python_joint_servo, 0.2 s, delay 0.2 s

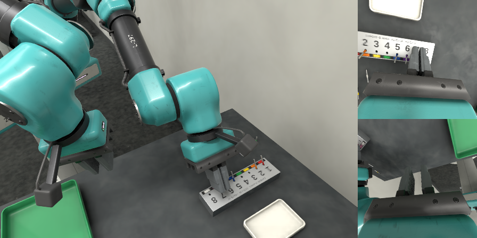R joints -6 43 87 -7 48 59, 694 -197 131, 4 26 -96, -75 -63 -20, 17. L joints -21 75 52 -26 32 8, 876 -74 49, 45 -24 -86, -46 -89 1, 2. Camera 995 -351 467, -46 62 -64, 83 56 -6
right.servo_j([-0.107, 0.752, 1.527, -0.118, 0.835, 1.036])
right.gripper.move(0.017)
left.servo_j([-0.363, 1.301, 0.913, -0.449, 0.557, 0.148])
left.gripper.move(0.002)

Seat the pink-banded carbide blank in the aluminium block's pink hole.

left.servo_j([-0.364, 1.302, 0.918, -0.467, 0.554, 0.161])
left.gripper.move(0.013)
